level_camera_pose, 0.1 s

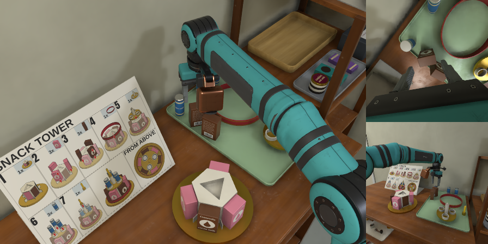R 41 788 806, 0 100 0, 97 0 24, 69. Camera 918, -1 75 66, 100 1 0
R510697452500600500597500524069

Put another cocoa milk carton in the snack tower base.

R510704452
